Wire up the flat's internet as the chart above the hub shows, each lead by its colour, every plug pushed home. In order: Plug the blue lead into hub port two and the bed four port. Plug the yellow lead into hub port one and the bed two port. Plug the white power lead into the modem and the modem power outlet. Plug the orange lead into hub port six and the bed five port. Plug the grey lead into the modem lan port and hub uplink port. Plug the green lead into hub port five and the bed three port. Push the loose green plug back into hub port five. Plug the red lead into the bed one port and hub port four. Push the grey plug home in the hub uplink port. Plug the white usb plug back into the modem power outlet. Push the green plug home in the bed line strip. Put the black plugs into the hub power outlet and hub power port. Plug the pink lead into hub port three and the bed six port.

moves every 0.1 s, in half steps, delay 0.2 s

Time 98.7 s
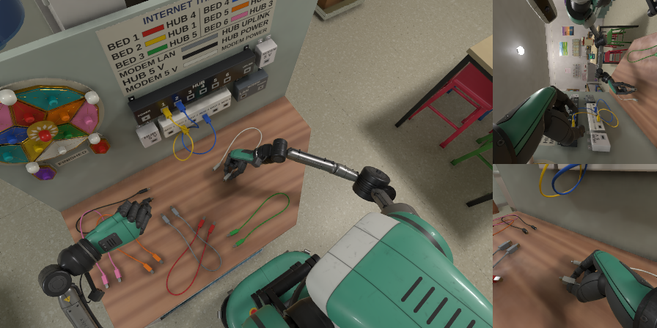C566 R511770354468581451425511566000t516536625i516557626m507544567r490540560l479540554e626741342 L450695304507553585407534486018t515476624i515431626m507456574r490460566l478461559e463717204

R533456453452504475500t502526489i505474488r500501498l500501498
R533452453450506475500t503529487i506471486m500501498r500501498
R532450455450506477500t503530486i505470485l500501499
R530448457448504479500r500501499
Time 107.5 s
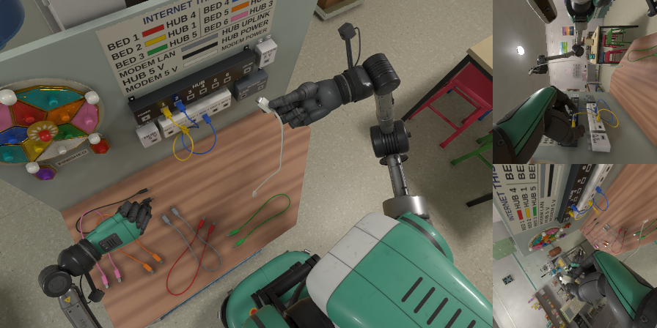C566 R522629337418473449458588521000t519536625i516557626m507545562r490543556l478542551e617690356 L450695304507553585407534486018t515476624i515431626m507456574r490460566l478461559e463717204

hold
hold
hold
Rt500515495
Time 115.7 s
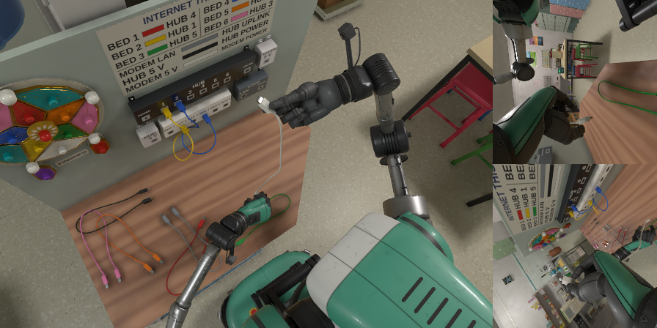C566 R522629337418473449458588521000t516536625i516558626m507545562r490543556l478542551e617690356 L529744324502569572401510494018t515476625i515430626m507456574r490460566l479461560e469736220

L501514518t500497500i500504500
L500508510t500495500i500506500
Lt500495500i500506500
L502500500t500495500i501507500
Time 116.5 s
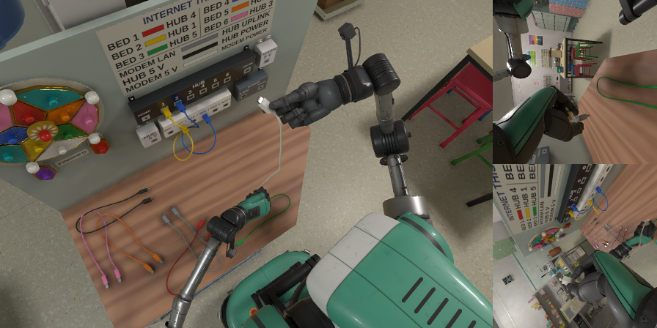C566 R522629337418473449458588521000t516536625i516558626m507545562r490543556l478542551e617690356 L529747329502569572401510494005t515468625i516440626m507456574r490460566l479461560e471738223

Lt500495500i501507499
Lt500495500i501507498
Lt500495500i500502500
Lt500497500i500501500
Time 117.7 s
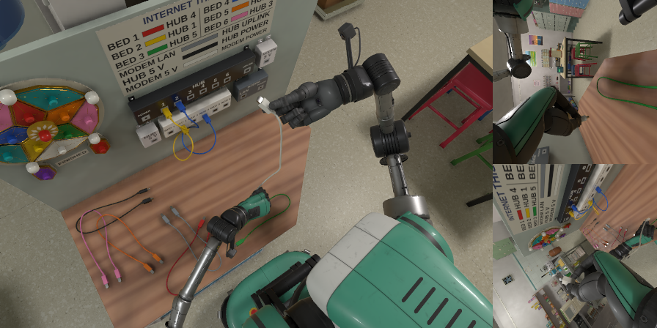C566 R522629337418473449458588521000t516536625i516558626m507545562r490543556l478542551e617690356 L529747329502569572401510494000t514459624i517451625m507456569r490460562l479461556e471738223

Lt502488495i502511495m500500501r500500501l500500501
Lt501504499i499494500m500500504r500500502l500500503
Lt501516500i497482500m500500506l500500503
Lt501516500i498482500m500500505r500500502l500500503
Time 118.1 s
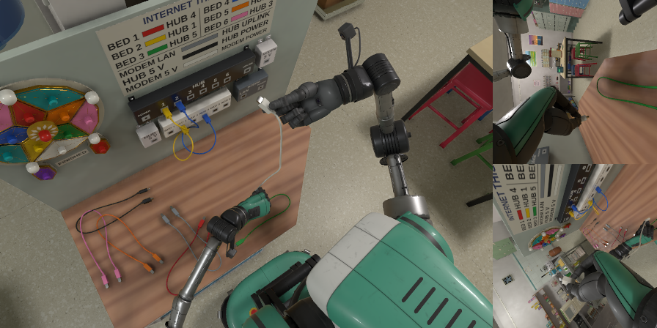C566 R522629337418473449458588521000t516536625i516558626m507545562r490543556l478542551e617690356 L529747329502569572401510494000t514459624i517449625m507456568r491460561l479461555e471738223

Lm500500502r500500502
Lt500506500m500500501l500500502
Lr500500502
Ll500500501
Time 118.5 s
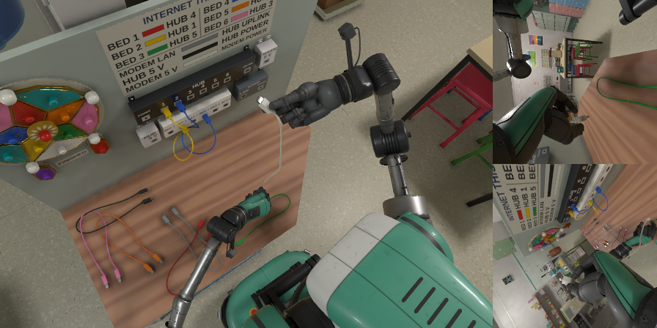C566 R522629337418473449458588521000t516536625i516558626m507545562r490543556l478542551e617690356 L529747329502569572401510494016t515474624i515432625m507456573r491460564l479461558e471738223

hold
L500498498
L498488488
L499480478
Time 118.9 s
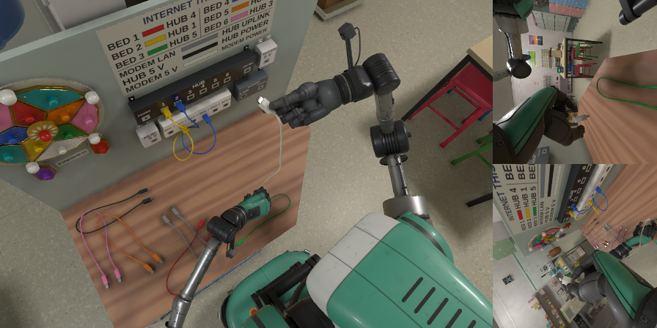C566 R522629337418473449458588521000t516536625i516558626m507545562r490543556l478542551e617690356 L529747329502569572401510494018t515476624i515431625m507456574r491460565l479461560e471738223

L498476476
L499480478
L500488488
L501496496
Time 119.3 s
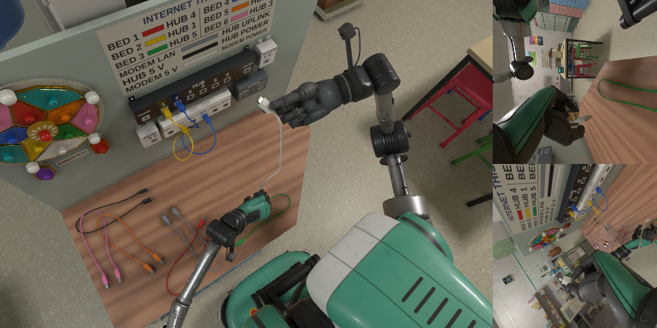C566 R522629337418473449458588521000t516536625i516558626m507545562r490543556l478542551e617690356 L529743325502569572401510494018t515476624i515431625m507456574r491460565l479461560e469736220

hold
hold
hold
L500484486
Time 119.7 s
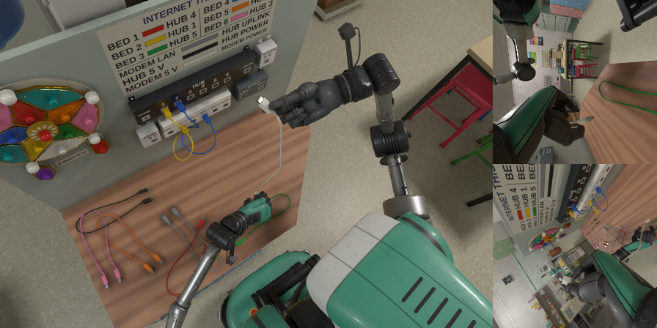C566 R522629337418473449458588521000t516536625i516558626m507545562r490543556l478542551e617690356 L529742324502569572401510494018t515476624i515431625m507456574r491460565l479461560e469736219

L500474476
L502486486
L505508507498500498500
L505522521
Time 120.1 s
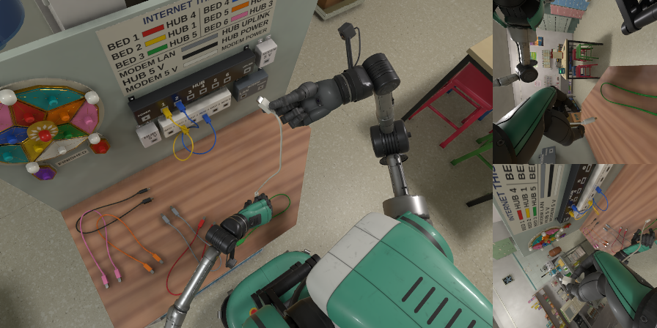C566 R522629337418473449458588521000t516536625i516558626m507545562r490543556l478542551e617690356 L529739321502569572401510494018t515476624i515431625m507456574r491460565l479461560e468734217

L504522524
L502514514
L501504504
hold
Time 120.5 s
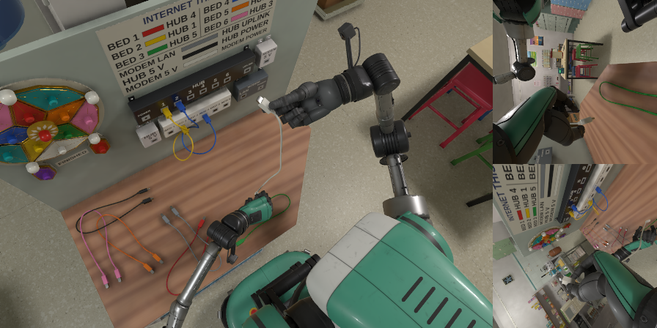C566 R522629337418473449458588521000t516536625i516558626m507545562r490543556l478542551e617690356 L530743325503570572401510494018t515476624i515431625m507456574r491460565l479461560e470737221

hold
hold
L498512510
L497522521502500500500
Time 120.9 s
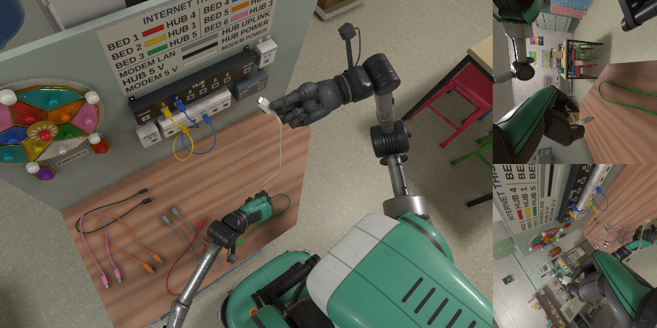C566 R522629337418473449458588521000t516536625i516558626m507545562r490543556l478542551e617690356 L530743325503570572401510494018t515476624i515431625m507456574r491460565l479461560e470737221

L497524523
L499520518t500498500i500502500
L500510510t500496500i500504500
Li500504500
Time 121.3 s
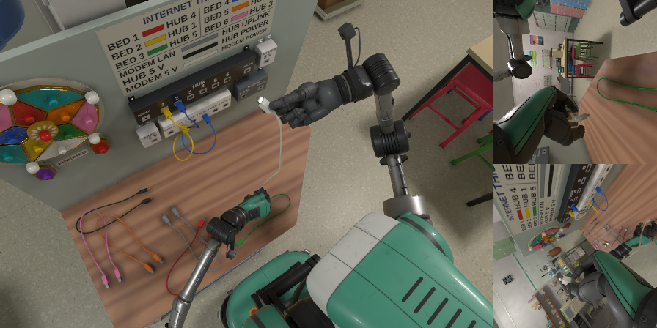C566 R522629337418473449458588521000t516536625i516558626m507545562r490543556l478542551e617690356 L529748329503569572401511494017t515476624i515431625m507456574r491460565l479461560e471739223

Lt500497500i500504500
Lt500497500i500504500
Li500504500
Lt500497500i501505500
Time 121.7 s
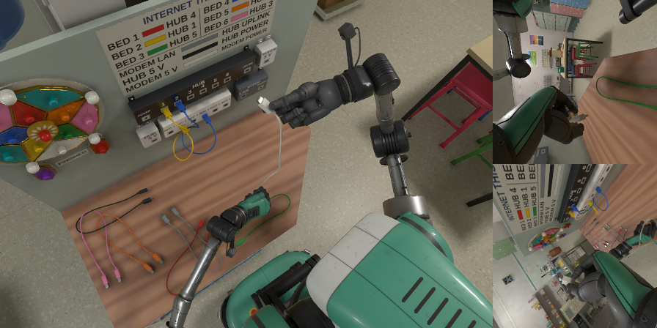C566 R522629337418473449458588521000t516536625i516558626m507545562r490543556l478542551e617690356 L529748330503569572401511494011t515472624i515436625m507456574r491460565l479461560e471739223

Lt500497500i501505500
Lt500497500i501505500
Lt500497500i500505500
Lt500497500i500505500
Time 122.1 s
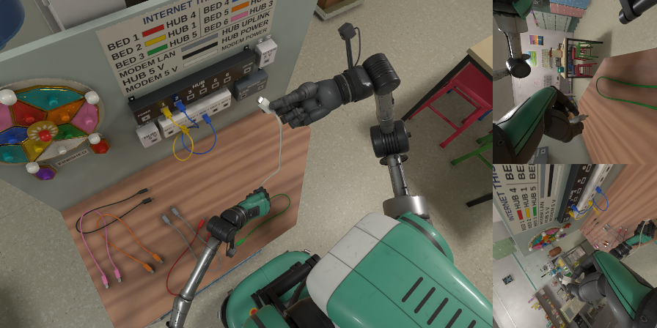C566 R522629337418473449458588521000t516536625i516558626m507545562r490543556l478542551e617690356 L529748330503569572401511494004t515468624i516442625m507456574r491460565l479461560e471739223

Lt500497500i501505500
Lt500496501i501505500
Lt500497499i501504498
Lt500492498i501509497m500500498r499500498l500500498
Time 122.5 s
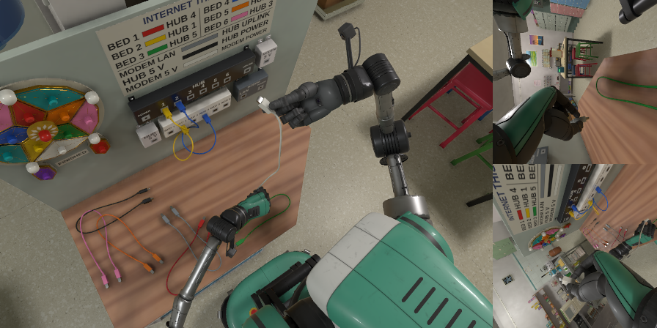C566 R522629337418473449458588521000t516536625i516558626m507545562r490543556l478542551e617690356 L529748330503569572401511494000t515465624i517447626m507456574r491460565l479461560e471739223

Lt500491497i501510497m500500497r500500497
Lt501491497i502509497m500500497l501500497
Lt501490497i502510496m500500497r500500497
Li502510496m500500497r500500497l501499498
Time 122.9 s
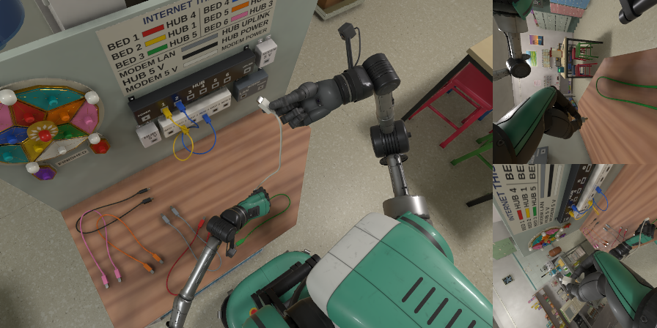C566 R522629337418473449458588521000t516536625i516558626m507545562r490543556l478542551e617690356 L529748330503569572401511494000t515462624i517452625m507456571r490460563l479461557e471739223

Lt501488496i501511495m500500497l500500498
Lt501487496i501512495m500500497r500499498l500500498
Lt502486495i502514494m500500497r500499498l500500498
Lt502485494i503515493m500500497l500499498
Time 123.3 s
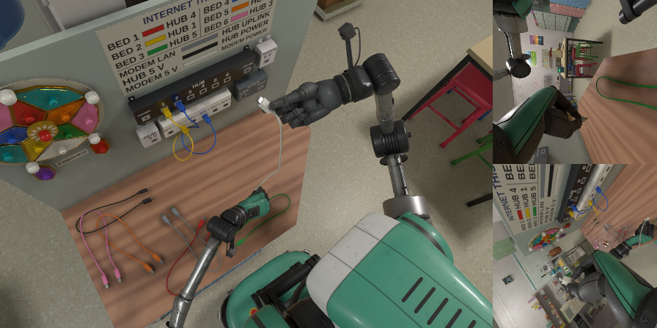C566 R522629337418473449458588521000t516536625i516558626m507545562r490543556l478542551e617690356 L529748330503569572401511494000t514461624i517452624m507456567r490460560l479460555e471739223

Lt502484494i503516493m500499498r499499498l500499498
hold
Lt502490496i501508496m500500501r500500501l500500501
Lt502504500i499491501m500501506l501502503
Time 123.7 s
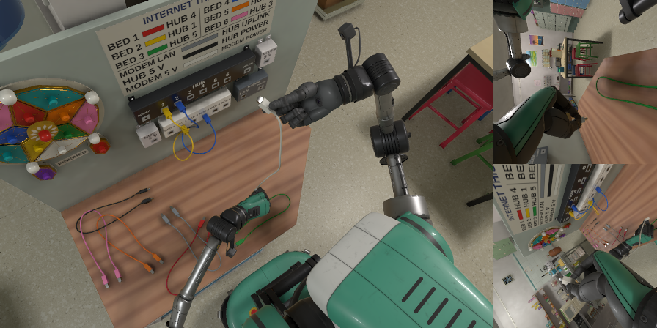C566 R522629337418473449458588521000t516536625i516558626m507545562r490543556l478542551e617690356 L529748330503569572401511494000t514461624i517452625m507455564r490459558l478459553e471739223

Lt501513501i498479501m500500506r500501507l501502506
Lt501514501m499500506l500501505
Lm499500505
Lt500505500r500500502
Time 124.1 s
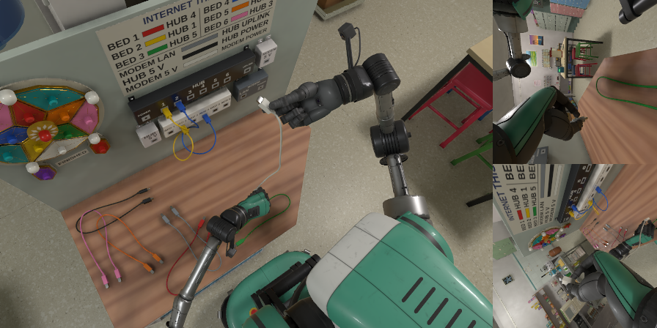C566 R522629337418473449458588521000t516536625i516558626m507545562r490543556l478542551e617690356 L529748330503569572401511494010t515471624i516436626m507456571r490460563l479461558e471739223

Lr500500502l501500501
hold
hold
hold
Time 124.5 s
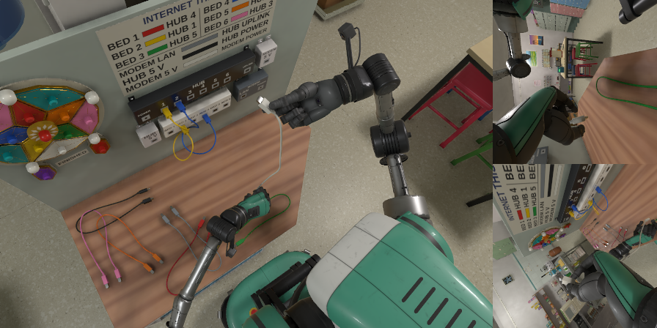C566 R522629337418473449458588521000t516536625i516558626m507545562r490543556l478542551e617690356 L529748330503569572401511494017t515476624i515431626m506456574r490460566l479461559e471739223

hold
L500498498
L500490488
L499480478
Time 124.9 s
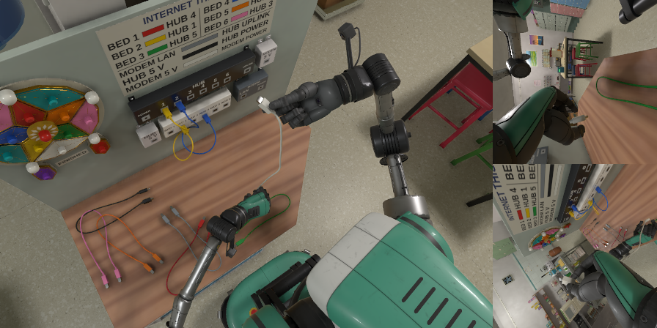C566 R522629337418473449458588521000t516536625i516558626m507545562r490543556l478542551e617690356 L529748329503569572401511494017t515476624i515431626m506456574r490460566l479461560e471739223

L498476476
L499480480
L502488488
hold
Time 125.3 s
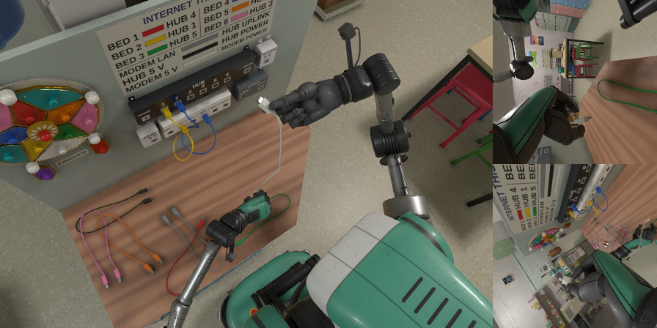C566 R522629337418473449458588521000t516536625i516558626m507545562r490543556l478542551e617690356 L529744325503569572401511494017t515476624i515431626m506456574r490460566l479461560e470737220

hold
hold
hold
L498508512502500502500
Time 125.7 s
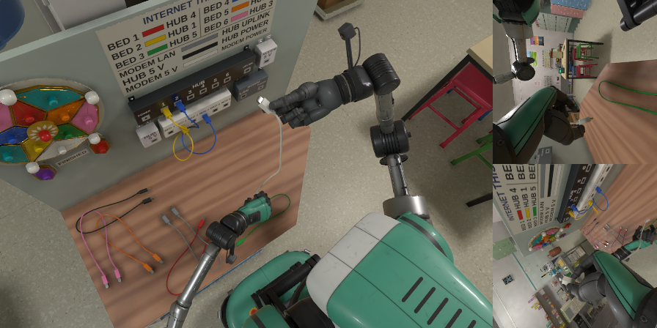C566 R522629337418473449458588521000t516536625i516558626m507545562r490543556l478542551e617690356 L529744325503569572401511494017t515476624i515431626m506456574r490460566l479461560e470736220

L498518525
L498522529
L501518522t500497500i500503500
L502510512500500502500t500495500i500506500
hold
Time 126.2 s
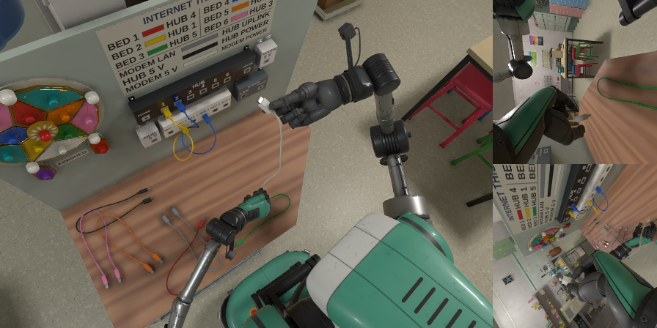C566 R522629337418473449458588521000t516536625i516558626m507545562r490543556l478542551e617690356 L529747329502568573401510494017t515476624i515431626m506456574r490460566l479461560e471739223

Lt500496500i500506500
Lt499496500i500506500
Li500506500
Lt500496500i501506500
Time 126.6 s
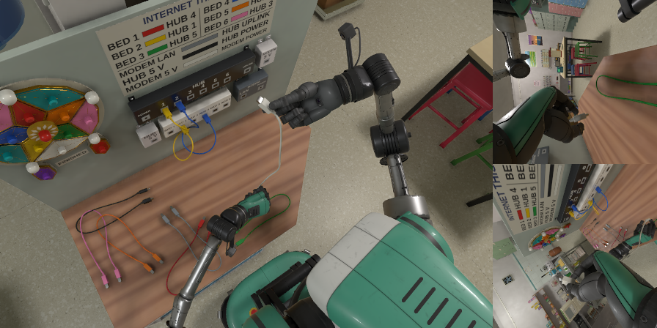C566 R522629337418473449458588521000t516536625i516558626m507545562r490543556l478542551e617690356 L529748330502568573401509494008t515470624i516438626m506456574r490460566l479461560e471739224

Lt500496500i501506500
Lt500496500i501506499
Lt500496500i501507499
Lt501496499i501506498
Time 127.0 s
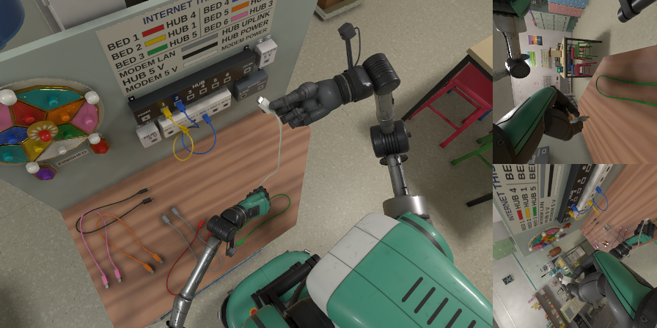C566 R522629337418473449458588521000t516536625i516558626m507545562r490543556l478542551e617690356 L529748330502568573401509494001t515466624i516444626m506456574r490460566l479461560e471739224

Lt501492497i501509497m501500498r500500498l500500498
Lt501491497i502510496m501500497r500500497l500500497
Lt501488497i501508497m500500497
Lt501486497i501508497m500500497r500500497l501500497
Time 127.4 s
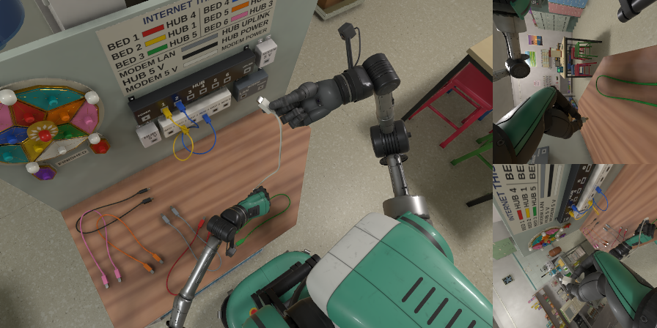C566 R522629337418473449458588521000t516536625i516558626m507545562r490543556l478542551e617690356 L529748330502568573401509494000t515464624i517453624m506456573r490460565l479461559e471739224

Lt501485495i501509496m500500497r500500497
Lt502485495m500500497l500499498
Li502510496m500500497r500499498
Lt502483494i503515493m500500497r500499498l500499498
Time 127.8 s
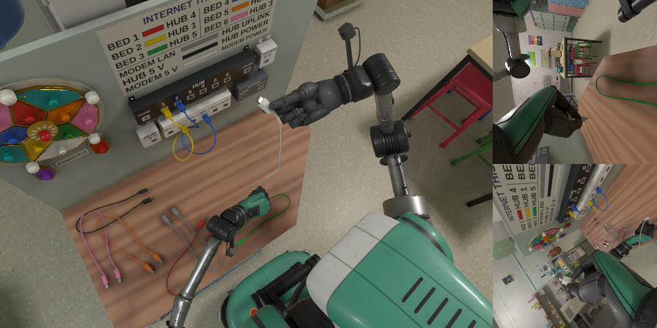C566 R522629337418473449458588521000t516536625i516558626m507545562r490543556l478542551e617690356 L529748330502568573401509494000t514461624i517452625m506456569r490460561l479461555e471739224

hold
Lt502489496i502510496m500500501r500500501l501500500
Lt502499499i500498499m500501505r500500503l501502503
Lt501506500i499490500m500500506r500500504l500501506
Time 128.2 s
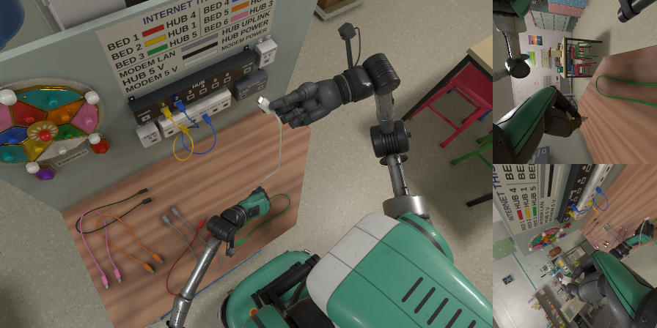C566 R522629337418473449458588521000t516536625i516558626m507545562r490543556l478542551e617690356 L529748330502568573401509494000t514460624i517451625m506456566r490459559l479460553e471739224

Lt500506501m500500506
Lr500500502
Lt500504501i499495501r500500502
Lt500504500i499495501
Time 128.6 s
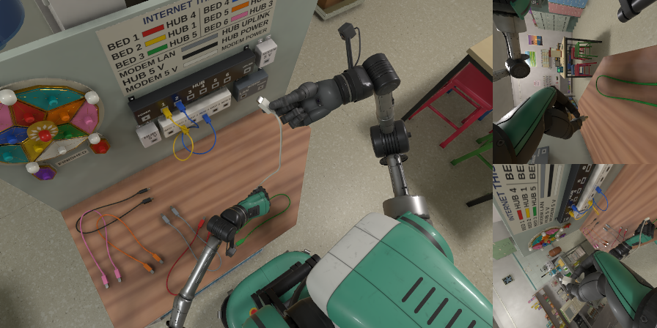C566 R522629337418473449458588521000t516536625i516558626m507545562r490543556l478542551e617690356 L529748330502568573401509494000t515465624i516442625m506456573r490459563l479461559e471739224

Lr500500502
hold
hold
hold
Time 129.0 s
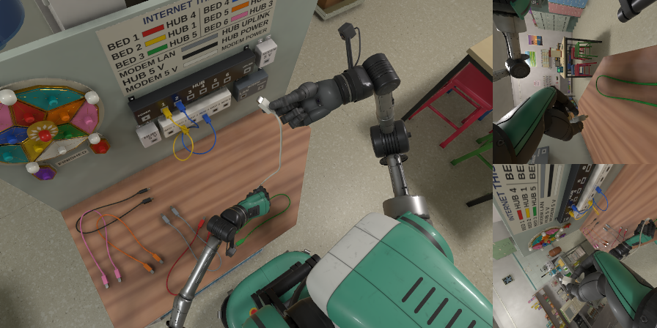C566 R522629337418473449458588521000t516536625i516558626m507545562r490543556l478542551e617690356 L529748330502568573401509494007t515469624i516437626m506456574r490459566l479461559e471739224

hold
hold
L497500505
L496500511
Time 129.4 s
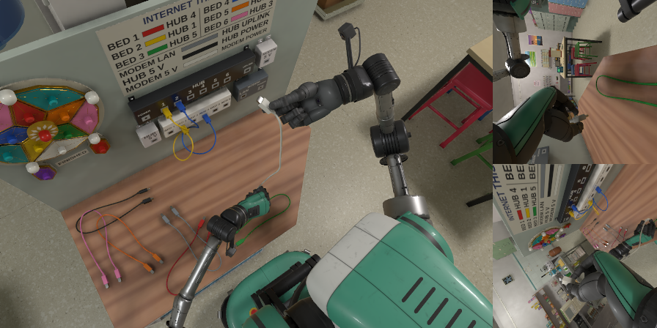C566 R522629337418473449458588521000t516536625i516558626m507545562r490543556l478542551e617690356 L529748330502568573401509494008t515469624i515437626m506456574r490459566l479461559e471739224

hold
hold
hold
hold
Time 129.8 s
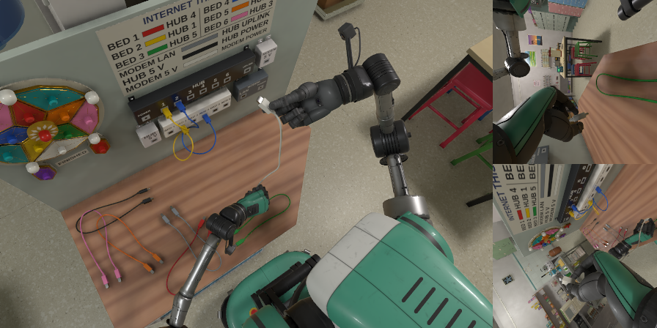C566 R522629337418473449458588521000t516536625i516558626m507545562r490543556l478542551e617690356 L528748332502568573401509494008t515469624i515437626m506456574r490459566l479461559e472739225

hold
hold
L499502496516498500500
L501504492528498500500
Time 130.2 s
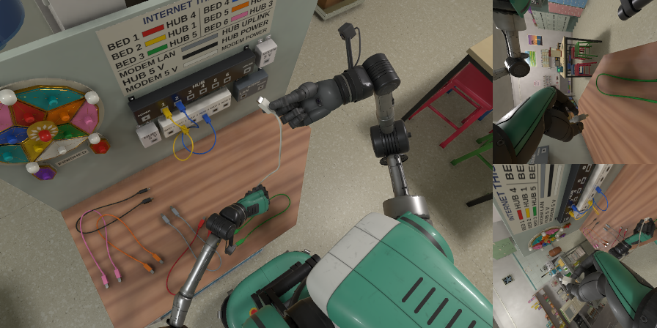C566 R522629337418473449458588521000t516536625i516558626m507545562r490543556l478542551e617690356 L528748331502568573401509494008t515469624i515437626m506456574r490459566l479461559e472739225

L501502492522498501500
hold
L500500500502500502500
hold
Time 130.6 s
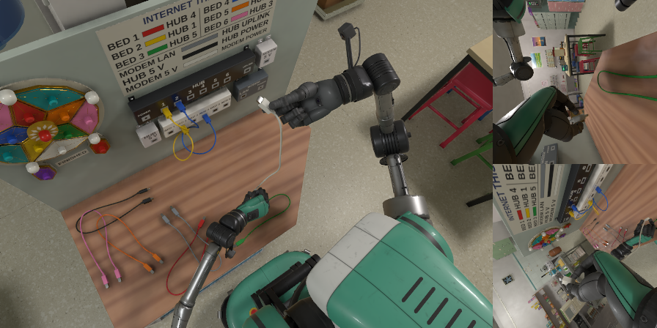C566 R522629337418473449458588521000t516536625i516558626m507545562r490543556l478542551e617690356 L528748331501558582401510494008t515469624i515437626m506456574r490459566l479461559e472740218

hold
hold
Rt502515495
hold
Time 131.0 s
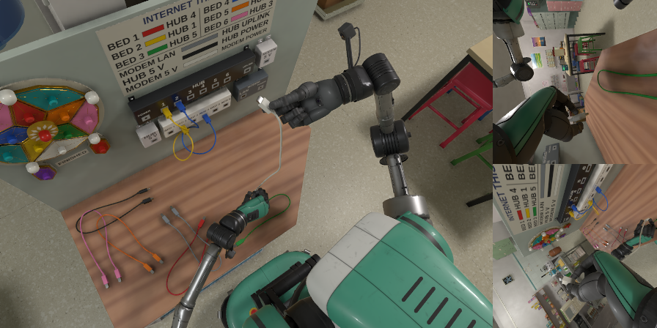C566 R522629337418473449458588521000t516536625i516558626m507545562r490543556l478542551e617690356 L528748331500557582401509494008t515469624i515437626m506456574r490459566l479461559e472740218

hold
hold
hold
hold
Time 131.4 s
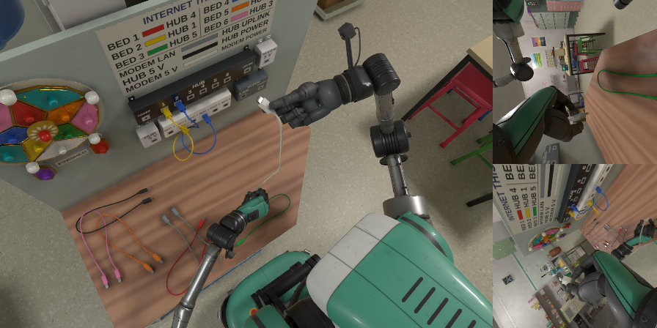C566 R522629337418473449458588521000t517536625i516558626m507545562r490543556l478542551e617690356 L528748331500557582401509494008t515469624i515437626m506456574r490459566l479461559e472740218

hold
hold
hold
hold
